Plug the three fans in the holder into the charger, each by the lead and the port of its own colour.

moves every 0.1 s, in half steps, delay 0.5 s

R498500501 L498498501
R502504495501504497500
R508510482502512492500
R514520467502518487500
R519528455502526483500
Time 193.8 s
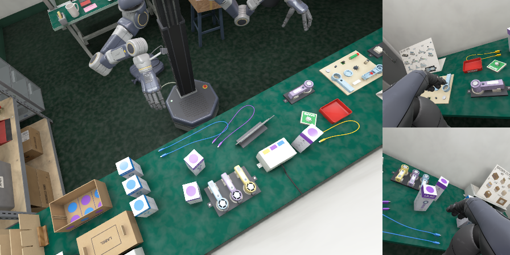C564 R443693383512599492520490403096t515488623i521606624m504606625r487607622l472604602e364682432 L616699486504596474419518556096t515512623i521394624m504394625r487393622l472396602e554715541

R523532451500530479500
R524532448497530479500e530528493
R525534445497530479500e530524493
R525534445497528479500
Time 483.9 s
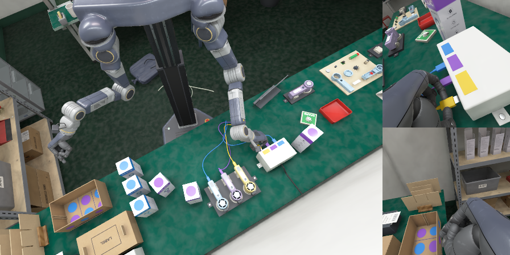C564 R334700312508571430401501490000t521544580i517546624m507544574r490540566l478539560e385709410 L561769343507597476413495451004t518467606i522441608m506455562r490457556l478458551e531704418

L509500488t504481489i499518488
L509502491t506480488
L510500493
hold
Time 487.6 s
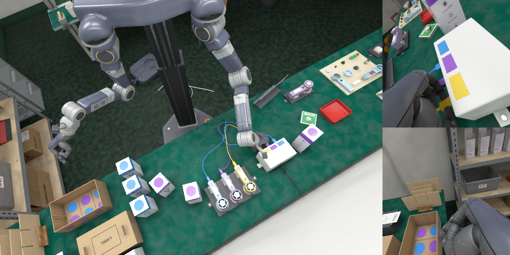C564 R334700312508571430401501490000t521544580i517546624m507544574r490540566l478539560e385709410 L562769342496599490416491446004t520467606i519441607m506455562r490457556l478458550e537700409

L507502496
L507502496
L507502496
hold
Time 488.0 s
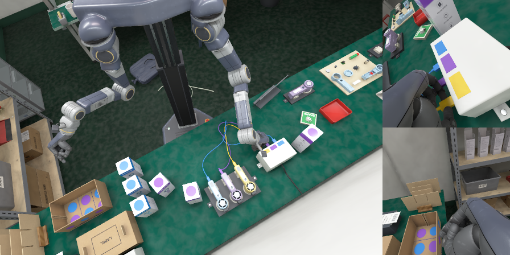C564 R334700312508571430401501490000t521544580i517546624m507544574r490540566l478539560e385709410 L561768342493599489414488451004t519467606i519441607m506455562r490457556l478458550e537701412

hold
L506504499495502496500
L506504499491502491500
L506502499486500487500
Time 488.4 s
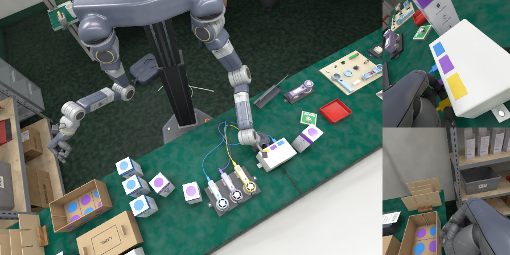C564 R334700312508571430401501490000t521544580i517546624m507544574r490540566l478539560e385709410 L562768342493599489414489451004t519467606i519441607m506455562r490457556l478458550e537701411

L506502499484500484500
L504502500483502482500
L504500500483502482500
L504498500483500482500
L504498498483500482500
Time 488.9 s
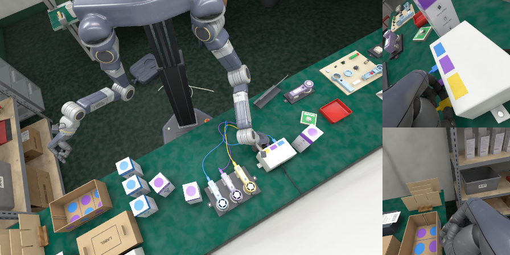C564 R334700312508571430401501490000t521544580i517546624m507544574r490540566l478539560e385709410 L562769341497599486413490452004t518467606i519441607m506455562r490457556l478458550e536701412

L504498498485502485500
L504496498488502491500
L505494497493500495500i504519488
L505494497496500497500e507498501
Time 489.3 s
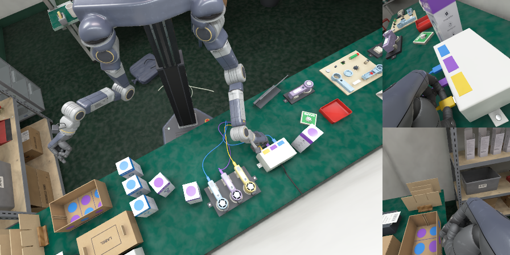C564 R334700312508571430401501490000t521544580i517546624m507544574r490540566l478539560e385709410 L562769341510596475412496453003t518466606i519441608m506455562r490457556l478458550e532704418

hold
hold
hold
L505496497
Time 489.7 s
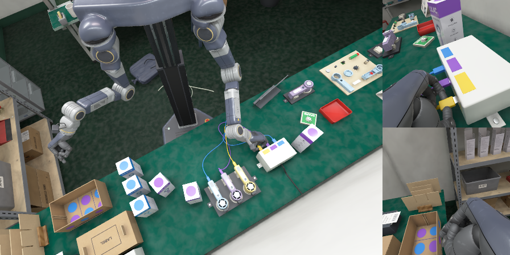C564 R334700312508571430401501490000t521544580i517546624m507544574r490540566l478539560e385709410 L563769341519592466412501453003t518466606i519440609m506455562r490457556l478458550e528706422

hold
L506496494
L508496493
L507496492
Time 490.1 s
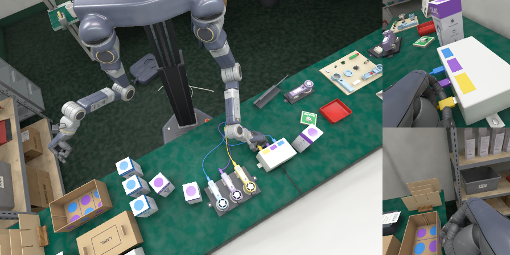C564 R334700312508571430401501490000t521544580i517546624m507544574r490540566l478539560e385709410 L563769341520592465412501453003t517466606i518440609m506455562r490457556l478458550e528706422

L509496491
hold
hold
hold
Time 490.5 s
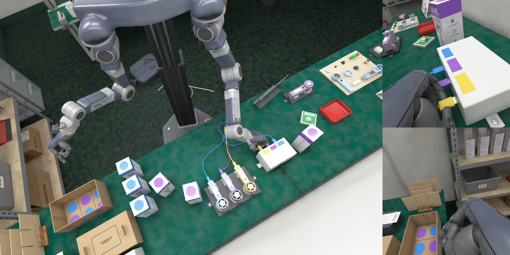C564 R334700312508571430401501490000t521544580i517546624m507544574r490540566l478539560e385709410 L563769341520592465412502453003t517466606i518440609m506455562r490457556l478458550e528706421

hold
L508496493496502505500
L508496493493502508500
L508496493493502508500
L507496492493502508500
L507498492492502511500
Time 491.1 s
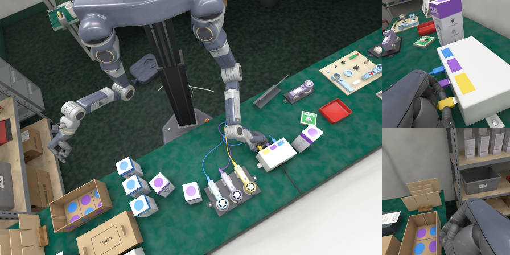C564 R334700312508571430401501490000t521544580i517546624m507544574r490540566l478539560e385709410 L563769341520592465412502452003t517466606i518440609m506455562r490457556l478458550e529706421

L506498494492502511500
L506498494
hold
hold
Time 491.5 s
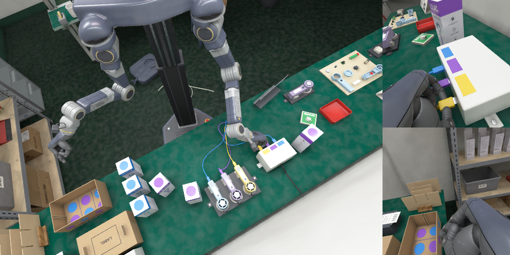C564 R334700312508571430401501490000t521544580i517546624m507544574r490540566l478539560e385709410 L563769340517591463412497452003t517466606i518440609m506455562r490457556l478458550e528706422

L507500492
Lt504481488i505519486
L509500491
L509500488
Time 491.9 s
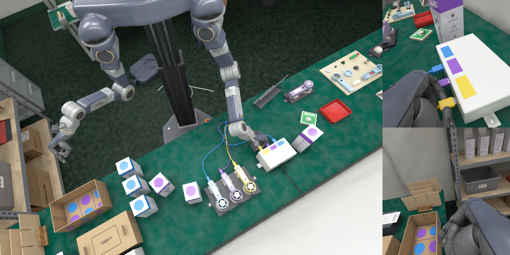C564 R334700312508571430401501490000t521544580i517546624m507544574r490540566l478539560e385709410 L563768340512591461413491452003t517466606i518440609m506455562r490457556l478458550e527706424

hold
L510500485
hold
Lt502481489
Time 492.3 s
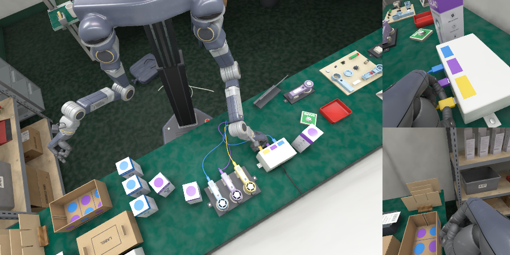C564 R334700312508571430401501490000t521544580i517546624m507544574r490540566l478539560e385709410 L563769340512591461413491452003t518466606i518440609m506455562r490457556l478458550e527706424

hold
hold
L511500487
L512500484495504503500
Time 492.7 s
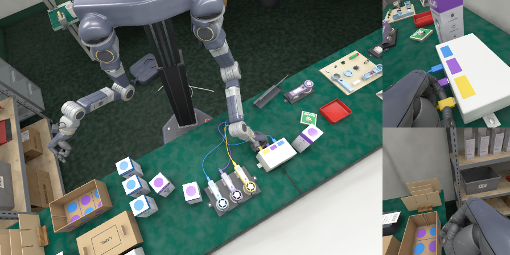C564 R334700313508571430401501490000t521544580i517546624m507544574r490540566l478539560e385709410 L563769340512591461413491452003t518466606i518440609m506455562r490457556l478458550e528706423

L514498483
L514498483496504505500
L515500481
L515500481495504503500
L515500481
hold
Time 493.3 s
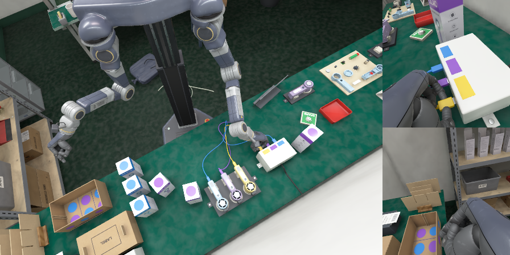C564 R334700313508571430401501490000t521544580i517546624m507544574r490540566l478539560e385709410 L563769340511591460413490452003t517466606i518440609m506455562r490457556l478458550e528706423

hold
L515498481
L516498480495506503500
L515498478
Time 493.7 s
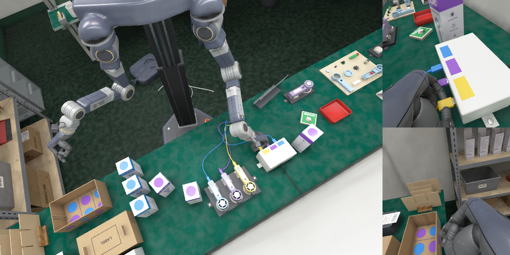C564 R334700313508571430401501490000t521544580i517546624m507544574r490540566l478539560e385709410 L563768339510591460413488451003t516466605i518440609m506455562r490457556l478458550e528706422

L517498477
hold
L517498477
hold
L517498477495506503500
hold
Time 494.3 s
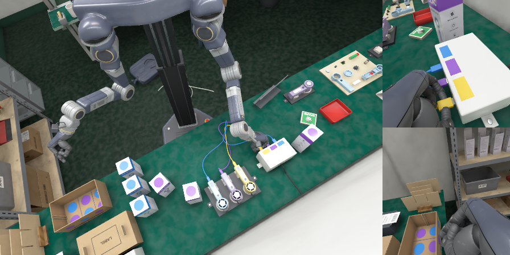C564 R334700313508571430401501490000t521544580i517546624m507544574r490540566l478539560e385709410 L563768339510591460414488451003t515466605i518440609m506455562r490457556l478458550e529706422

hold
hold
L517496477
L519496476
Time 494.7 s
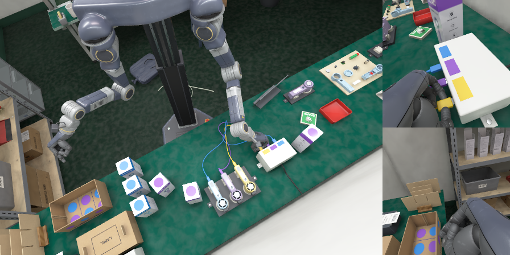C564 R334700313508571430401501490000t521544580i517546624m507544574r490540566l478539560e385709410 L563768339510591460414488451003t515466605i518440609m506455562r490457556l478458550e529706422

hold
L520496473
hold
L520496473
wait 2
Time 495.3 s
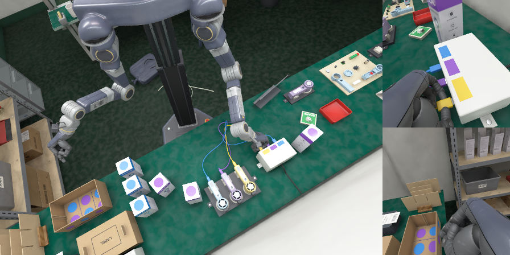C564 R334700313508571430401501490000t521544580i517546624m507544574r490540566l478539560e385709410 L563768339509591460414487451003t515466605i518440609m506455562r490457556l478458550e529706422

L521496472
L521494472
L522494470
hold
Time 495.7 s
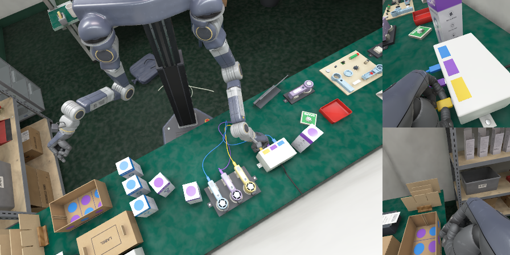C564 R334700313508570430401501490000t521544580i517546624m507544574r490540566l478539560e385709410 L563768338509591460414487451003t514465605i518440609m506455562r490457556l478458550e530705421

L524494469
L526494468
hold
L524494469
hold
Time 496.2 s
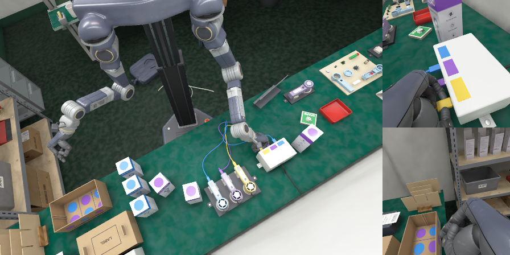C564 R334700313508570429401501490000t521544580i517546624m507544574r490540566l478539560e385709410 L563768338510591460414488451003t514465605i518440609m506455562r490457556l478458550e530705421

hold
L524494469
L525494466
L527492465
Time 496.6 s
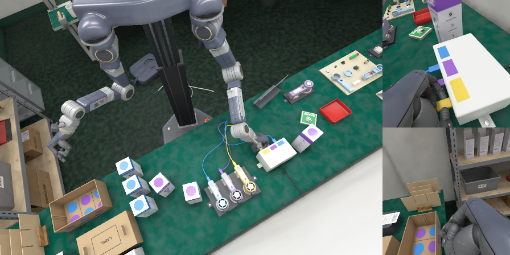C564 R333700313508570429401501490000t521544580i517546624m507544574r490540566l478539560e385709410 L564768338510591460414488450003t513465605i518440609m506455562r490457556l478458550e530705420

L527492465
L527492465
hold
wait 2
L522494470496508497500
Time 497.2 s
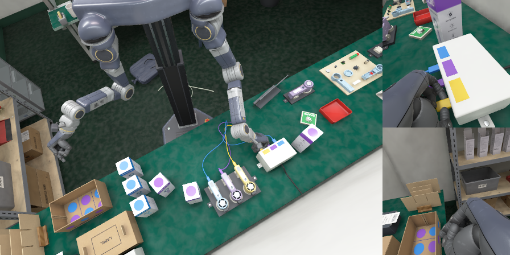C564 R333700313508570429401501490000t521544580i517546624m507544574r490540566l478539560e385709410 L564768338510591461414488450003t513465605i518440610m506455562r490457556l478458550e531705419

L520494473500508491500e517490489
L517494477501510490500
L515494481501508490500
L512494484503506489500
L509494488503506489500
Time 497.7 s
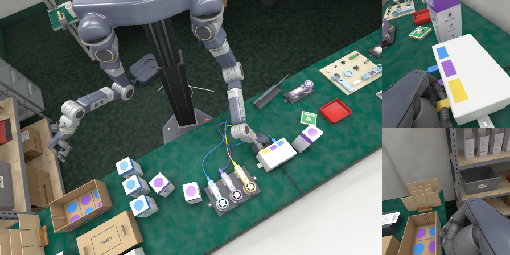C564 R333700313508570429401501490000t521544580i517546624m507544574r490540566l478539560e385709410 L564768337510591461414488450003t513465605i518440610m506455562r490457556l478458550e531705419

L508494493501506493500
L505494497500504496500
L503494501
L498494505
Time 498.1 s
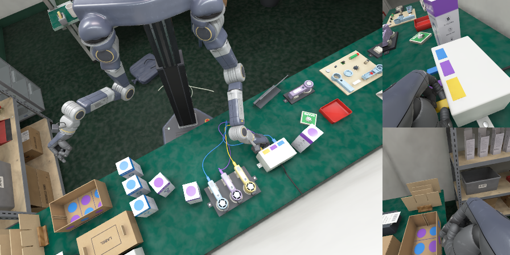C564 R334700313508571430401501490000t521544580i517546624m507544574r490540566l478539560e385709410 L564769337516592463413495451003t513465605i518439610m506455562r490457556l478458550e532704418

L496496509
L495496512
L495496512
hold
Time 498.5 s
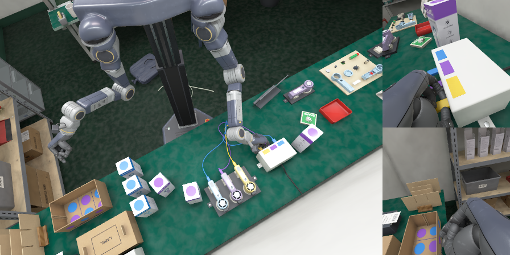C564 R334700312508571430401501490000t521544580i517546624m507544574r490540566l478539560e385709410 L564769337520592465412501452003t515466605i518439610m506455562r490457556l478458550e531704418

hold
L497498506t501490495i502511494
L498498501498500501500t499500500i500501500
Lt500502500i500499500
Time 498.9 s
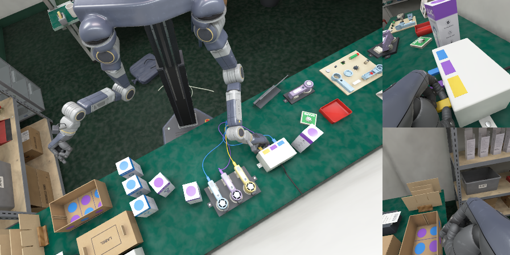C564 R335700312508571430401501490000t521544580i517546624m507544574r490540566l478539560e385709410 L564769338520591464412501453004t517466606i518440609m506455562r490457556l478458550e530705420

L496498500t500503500i499497500
L496500500t501504501i500497499
L496498502t500507501i499493498m500501503r500501502l500501501
L497486506t500504500m500501506r500504504l500501503
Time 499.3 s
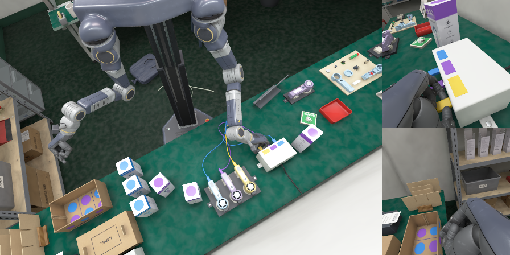C564 R334700312508571430401501490000t521544580i517546624m507544574r490540566l478539560e386709410 L564769338520591464412501453004t517466606i518440610m506455562r490457556l478458550e530705420

L496472509i500494498m500500507r500501505l501502506
L494458519i500499499m500500506r500501503l500501504e494504522
L492452527i500501500m500500506r500499505l501503504
L493458529i500502500m500501505l501502503
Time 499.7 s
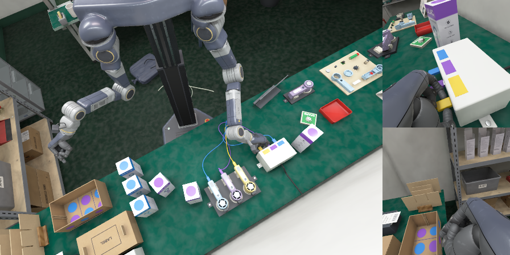C564 R334700312508571430401501490000t521544580i517546624m507544574r490540566l478539560e385709410 L564769338519591464412500453010t517470606i517436610m506455562r490457556l478458550e530705419

L496468527l501501503
L500482516i500501500r500500502
hold
Lr500501501l500499501
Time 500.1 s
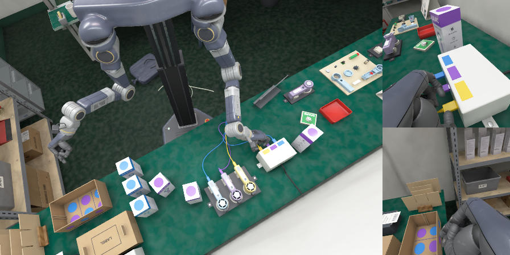C564 R334700312508571430401501490000t521544580i517546624m507544574r490540566l478539560e385709410 L563762340519591464412500453015t517473606i517430607m506456570r490459561l478460555e528706423

Lr500501501
L500500504
L505504509499500498500
L511510512
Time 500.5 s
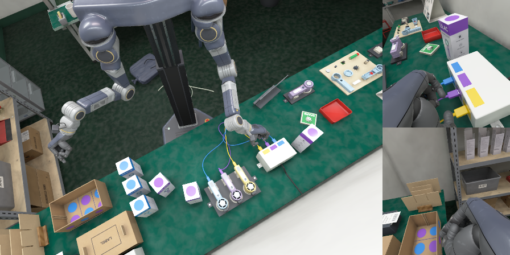C564 R334700312508571430401501490000t521544580i517546624m507544574r490540566l478539560e385709410 L562756345519591464412500453014t517473606i517432608m506457574r490459565l479462559e523707429

L520516516496500497500
L525518521495500498500e490502519
L525520521495500498500
L527522520495498498500
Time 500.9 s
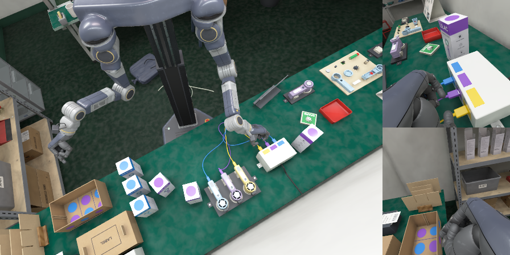C564 R334700312508571430401501490000t521544580i517546624m507544574r490540566l478539560e385709410 L562756345520591464412500453014t517473606i517432608m506457574r490460566l479461559e523708429

L522526515495498498500
L516528509496500497500
L510526501
L506524499
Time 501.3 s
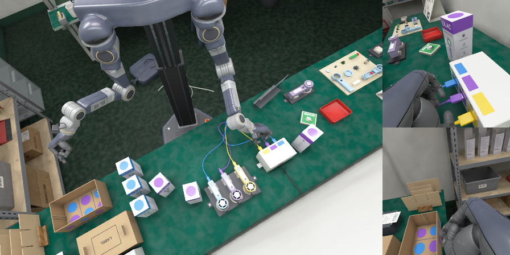C564 R334700312508571430401501490000t521544580i517546624m507544574r490540566l478539560e385709410 L567760348521590461412500453014t517473606i517432608m506457574r490460566l479461559e521708432

L502518499
L500512500
Lt500501501
hold
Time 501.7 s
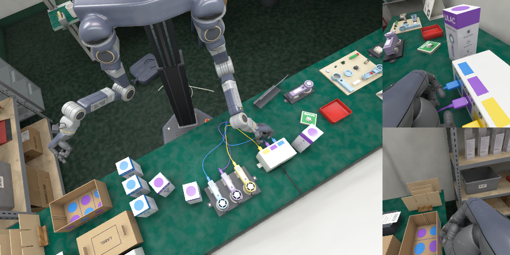C564 R334700312508571430401501490000t521544580i517546624m507544574r490540566l478539560e385709410 L571766350522588459412500453014t517473606i517432608m506457574r490460566l479461559e520708434

hold
Lt501496500i501504500
L500502500t501490500i501509500
Lt501494498i501505498m500500499r500500499l500500499
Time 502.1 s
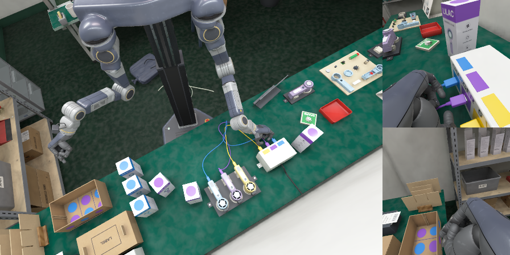C564 R334700312508571430401501490000t521544580i517546624m507544574r490540566l478539560e385709410 L571769350522588459412500453014t517473606i517432608m506457574r490460566l479461559e521708433

L503500501t501488495i502510495m500500497r500500497l500500497
Lt502484491i503515491
Lt500504501i500501502m500500501r500500501l500500501
Lt500506502i499498503
Lt500498499i500505499m500499500r499500500l500500501
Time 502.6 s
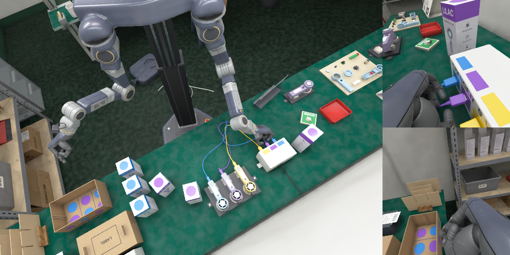C564 R334700312508571430401501490000t521544580i517546624m507544574r490540566l478539560e385709410 L571770349522588459412500453006t518468607i518438608m506457574r490460566l479461559e521708433

Lt501485493i502514492m500500497r500500497l501500497
Lt502482490i504517489r500500497l501500497
Lt502484491i503515491m500500497r500500497
Lt501486492i502514492m500500497r500500497l501499498
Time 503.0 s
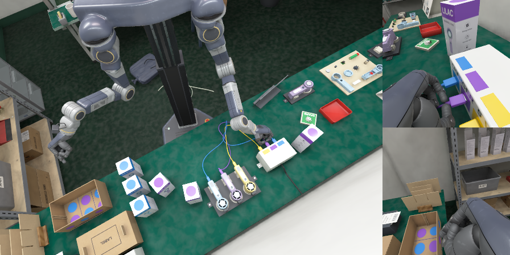C564 R334700312508571430401501490000t521544580i517546624m507544574r490540566l478539560e385709410 L572770349523588459412500453000t518463604i519444605m506457572r490460564l479461558e521708433

Lt501488494i502512494m500500497l500499498
Lt501491495i502509495m500500497r500500497l500500498
Lt500494496i501506496m500500497r500499497l500500498
Lt500496497i500504497m500500497l500499498
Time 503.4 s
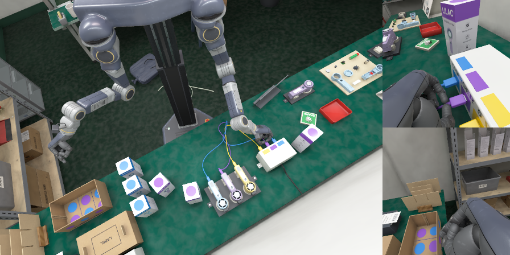C564 R334700312508571430401501490000t521544580i517546624m507544574r490540566l478539560e385709410 L572770349522588459412500453000t518462605i519446606m506457570r490460562l479461556e521708433

Lt500498498i500503498m500500497r500499498l500499498
Lt500499499i500502499m500499498r499499499
Lt500500501i500501500m500499500r499498500
L501498497t500501500m500499502r500499501l500500501
L502498495i500500501m500500503r500500502l500500502
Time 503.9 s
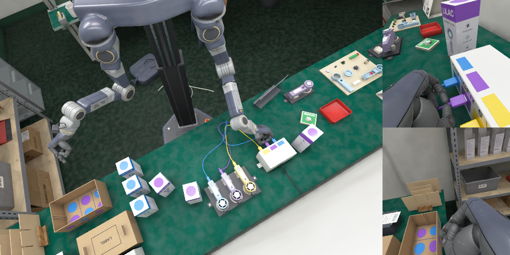C564 R334700312508571430401501490000t521544580i517546624m507544574r490540566l478539560e385709410 L572770350523588459412500453000t519462605i520446607m507456566r490460559l479460554e521708433

L502500495t500501500m500501504r500501503l501501503
L503500494t500501501i500499500m500501504r500501503l501501503
L503498489
L507498487t500500501i500501501r500500502
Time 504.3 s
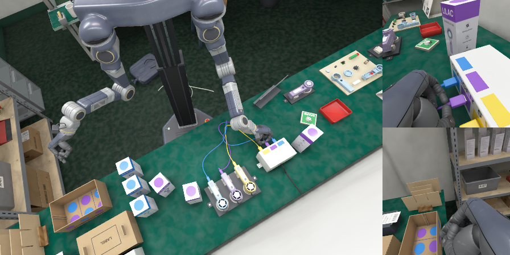C564 R334700312508571430401501490000t521544580i517546624m507544574r490540566l478539560e385709410 L572770349523588459412500453000t518463605i519446607m507456564r490458557l478459552e521708433

L508498485t501498500i500503500r500500501
L509498484t501495499i501505499m500499498r500500498l500499499
L509498479t501495498m500500497l500500498
L511498478t501498499i500502500
